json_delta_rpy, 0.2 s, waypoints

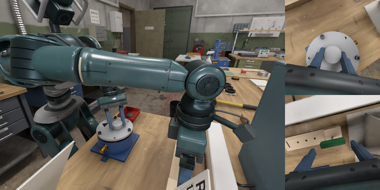R 608 -388 166, 0 -1 -100, -19 -98 1, 96. L 368 -187 107, 27 -37 -89, -79 -61 1, 43. Base. Camera 545 -623 443, -15 90 -40, 99 16 0

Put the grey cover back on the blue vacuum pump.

{"right": {"position": {"x": -0.2, "y": 0.1, "z": 0.2}}, "left": {"position": {"x": -0.2, "y": 1.1, "z": -5.7}, "rotation": {"roll": 0.0, "pitch": 0.1, "yaw": 0.0}, "grip": 0.30}, "base": {"forward": 0.0, "left": 0.1, "turn_left": 0.0}}
